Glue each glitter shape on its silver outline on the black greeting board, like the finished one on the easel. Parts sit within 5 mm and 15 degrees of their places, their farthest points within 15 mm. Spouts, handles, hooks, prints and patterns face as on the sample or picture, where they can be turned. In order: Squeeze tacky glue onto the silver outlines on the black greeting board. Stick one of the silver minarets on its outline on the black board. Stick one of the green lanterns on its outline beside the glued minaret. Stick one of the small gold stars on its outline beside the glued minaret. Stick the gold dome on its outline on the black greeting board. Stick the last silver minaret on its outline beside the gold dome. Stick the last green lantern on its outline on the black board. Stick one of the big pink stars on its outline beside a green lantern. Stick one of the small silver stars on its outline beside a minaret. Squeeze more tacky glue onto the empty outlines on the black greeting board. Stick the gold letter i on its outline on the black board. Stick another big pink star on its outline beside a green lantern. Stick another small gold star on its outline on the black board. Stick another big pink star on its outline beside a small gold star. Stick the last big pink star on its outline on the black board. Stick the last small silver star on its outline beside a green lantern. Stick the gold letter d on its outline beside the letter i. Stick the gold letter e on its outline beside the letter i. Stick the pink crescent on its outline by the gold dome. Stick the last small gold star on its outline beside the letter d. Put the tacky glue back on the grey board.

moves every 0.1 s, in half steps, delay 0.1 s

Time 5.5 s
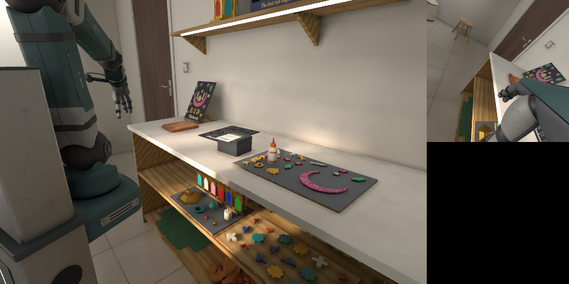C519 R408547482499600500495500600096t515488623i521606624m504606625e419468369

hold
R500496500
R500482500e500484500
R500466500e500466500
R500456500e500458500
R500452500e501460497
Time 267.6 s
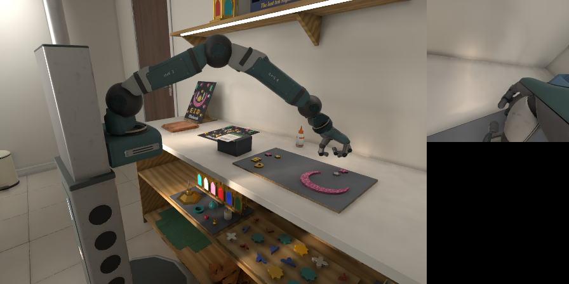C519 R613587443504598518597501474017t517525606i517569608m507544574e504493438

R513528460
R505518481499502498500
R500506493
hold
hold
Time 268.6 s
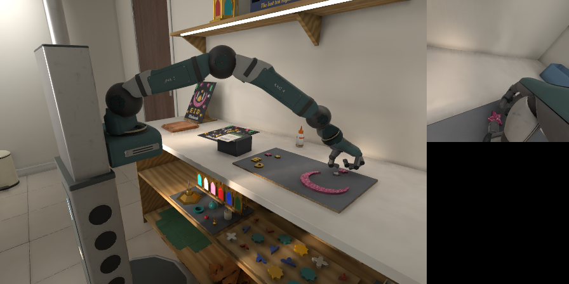C519 R616594433506598519595500468017t517525606i517569608m507544574e507500434

R500508500
R500504500
hold
hold
hold
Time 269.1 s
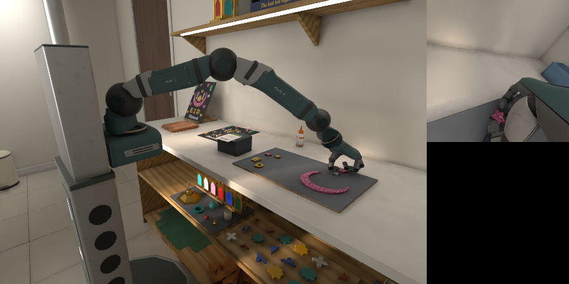C519 R617596433506598519595500468017t517525606i517569608m507544574e508502434

Rt501505500i501495500
hold
Ri501495500
Ri500495500
Rt500501500i500495500
Rt499497500i500495500
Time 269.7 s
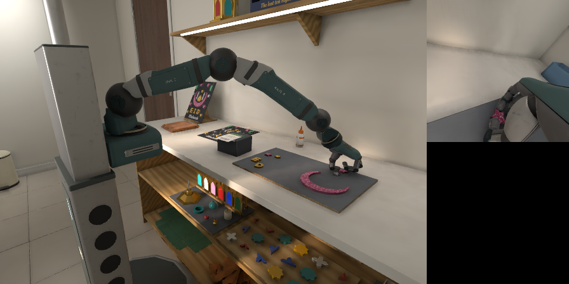C519 R617596433506598519595500468008t518530606i518562608m507544574e508502434

Ri501495500
Ri501495500
Rt500498500i501495500
Ri500495500
Rt501501500i500499499
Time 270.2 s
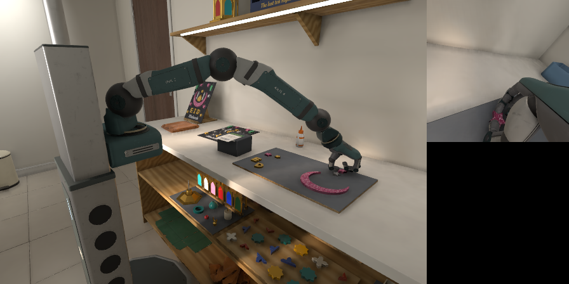C519 R617596433506598519595500468008t517526606i519555608m507544574e508502434

Rt500504499i500499498m500500498
Rt500505499i500498498m500500497
Ri501497498
Ri501496498m500500497
Rm500500497
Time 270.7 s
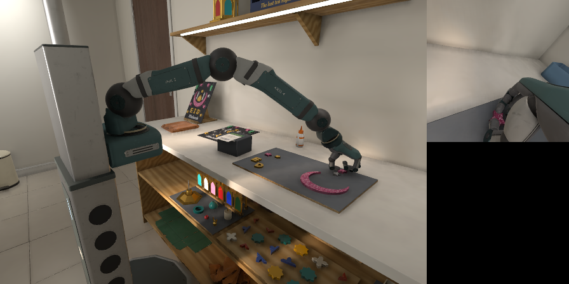C519 R616596433506598519595500468006t518529607i519556608m507544572e508502434

Rm500500497
hold
Rm500500497
R496488505500498500500
R489462513
R473442537497492499500m500501497
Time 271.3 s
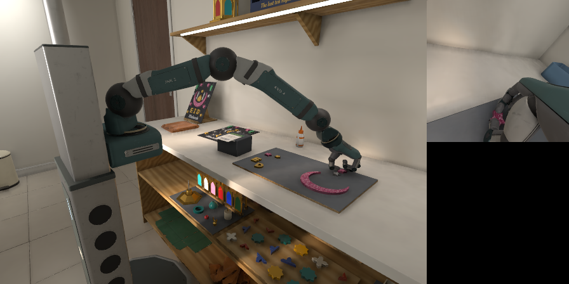C519 R616595434506598519595500468006t517529607i519556608m507544567e507501434

R448438568496486500500
R431442588496482500500
R425450596497478502500
R425454601495478503500
R426458602497476502500
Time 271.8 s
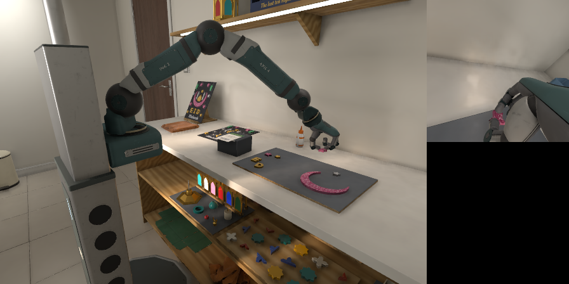C519 R602580452504598517598499482007t517529607i519556608m507545564e497480442

R424462606497476502500
R422468607496474500500
R420476608496472500500
R418484609497472502500
R419490611497472502500
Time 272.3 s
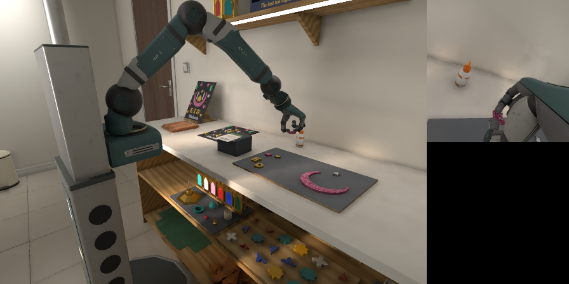C519 R581570479501599513600498505007t517529607i519556608m507545564e483465452

R419496611496472500500
R419504611496470500500
R418510612496470500500
R418516612497470499500
R418520609497470499500
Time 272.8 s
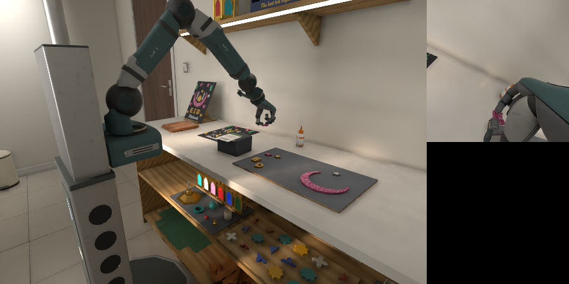C519 R559570507498600508595499533007t517529607i519556608m507545564e474460461

R417524610497468499500
R417528610497468499500
R417532607497468499500
R419532606497470499500
R417532607497470499500
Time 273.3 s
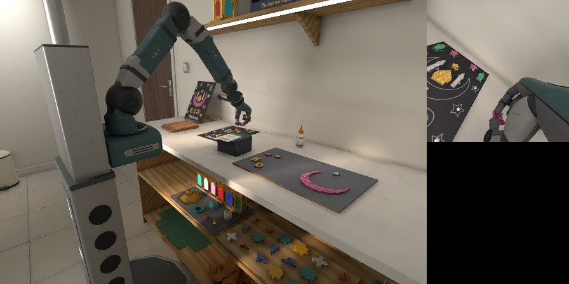C519 R537577535498600504581500559007t517529607i519556608m507545564e469462474

R417530607498470497500
R416530606498470497500
R416530606498470497500
R422526600499474498500
R431524588499478498500
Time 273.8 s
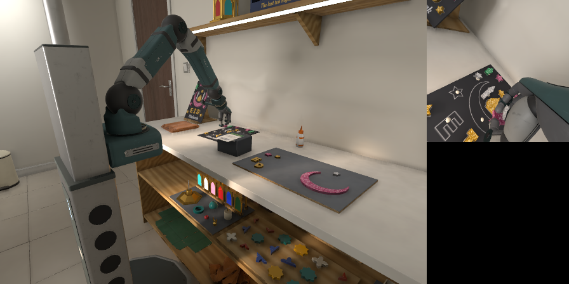C519 R516585563499600500561500579007t517529607i519556608m507545564e464470489

R447524564499482498500
R466530541499488498500
R483528522
R492514510
R497502502502500499500
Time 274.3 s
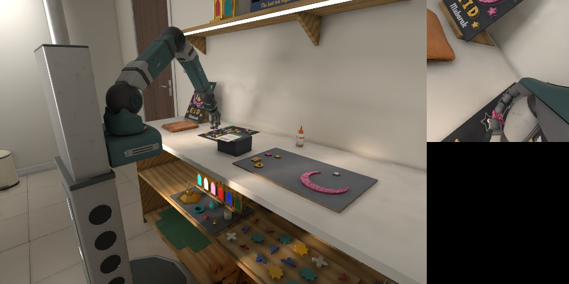C519 R504593578501600498549501587007t517529607i519556608m507545564e461477498

hold
hold
R499504498502504503500
R498508497503508505500
R501512497
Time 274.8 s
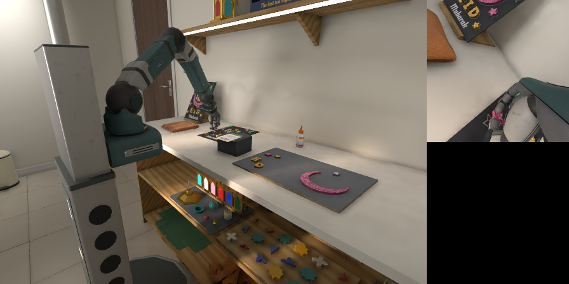C519 R503593579500600500550500587007t517529607i519556608m507545564e461478499

R502512499501502502500
R500510500
R500508500
hold
hold
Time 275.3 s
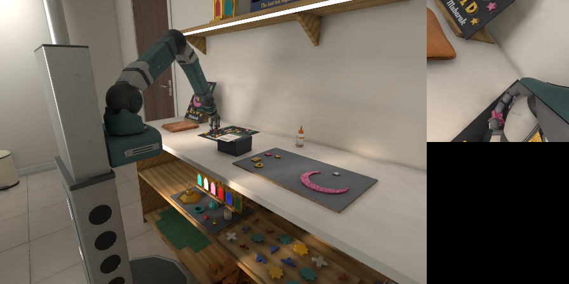C519 R503596578498600501552500585007t517529607i519556608m507545564e462479499

Ri500497499
Rt500501500i500499500
Rt500499500i500501500
Rt500496501i500503500
Rt500495502i500504500
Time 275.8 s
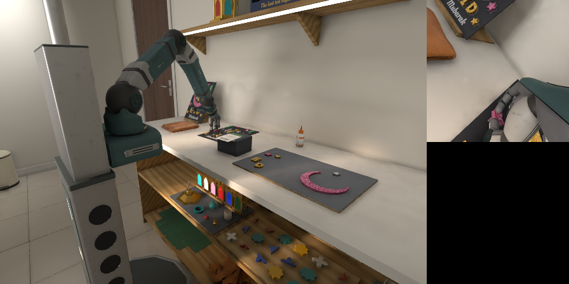C519 R503596578498600501552500585007t517529607i519557609m507545564e462479499

Rt500497500i500505500m500500501
Rt500502499i499506499m500499505
Rt500504498m500500506
Rt500504499m500500506
Rm499500505
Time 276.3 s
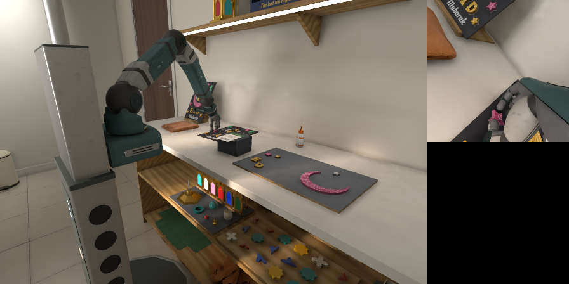C519 R503596578498600501552500585012t517528607i518564608m507544569e462479500

hold
Rm500499503
hold
R501494497t500498500i500502500
R508472493500502500500
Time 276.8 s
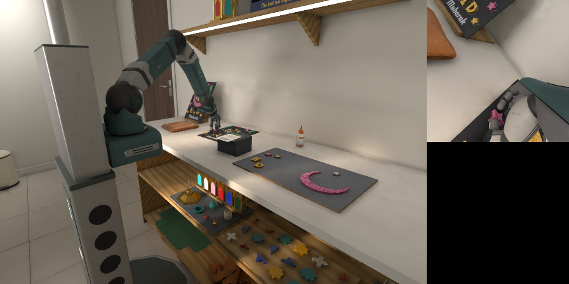C519 R503596578499600501552500585010t517529607i518565608m506543574e462479500

R518450483500504500500
R546448452500510500500
R572460422499518498500
R581466405499520498500
R577466398499520498500
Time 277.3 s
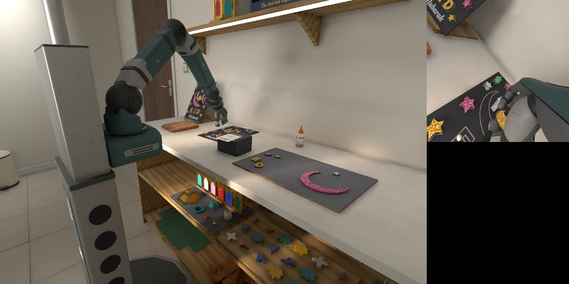C519 R515585566499600501560500580013t517527607i518567608m507543574e463471491

R573466392499522498500
R571466388497522499500
R570464386497522499500
R568464387497522499500
R565464387497524499500
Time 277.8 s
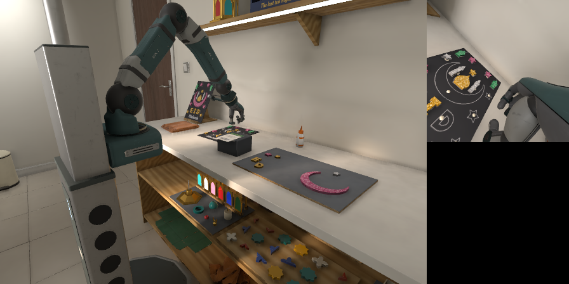C519 R533575537500600500575499566013t518527607i518567608m507543574e466462475

R566466384497524499500
R564474381497524499500
R563484379499524498500
R560498378499524498500
R555514377497524499500
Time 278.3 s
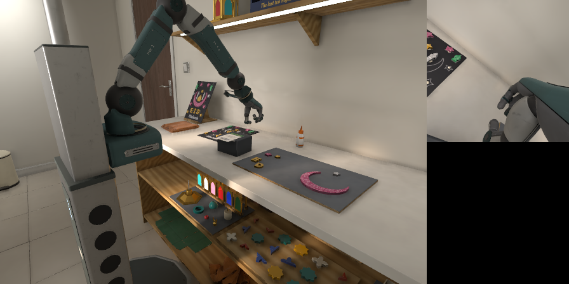C519 R550569506501600499588499547013t518527607i518567608m507543574e467456461

R544544383497522499500
R532568393497520499500
R521576411497516499500
R515572431499512498500
R510560454499508498500
